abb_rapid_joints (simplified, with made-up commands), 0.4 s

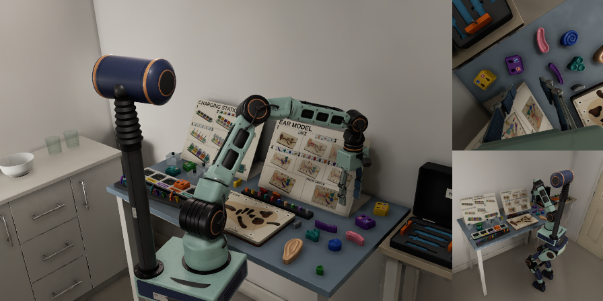R joints 7 43 -47 77 32 73 65, 498 -325 107, 0 1 -100, -87 50 1, 62. Torso joints 290. Base. Camera -974 -613 935, 81 42 -40, 44 -90 -5
MoveAbsJ [6.9,43.0,-46.9,77.4,31.6,73.3,64.6], v10, fine, tool0;
g_MoveTo 62.2;
Set_torso [289.7];
Set_base [0.0,0.0,0.0];

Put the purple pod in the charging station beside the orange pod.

MoveAbsJ [14.8,48.8,-44.9,69.7,33.5,74.3,62.5], v150, fine, tool0;
Set_base [-0.2,0.0,0.0];
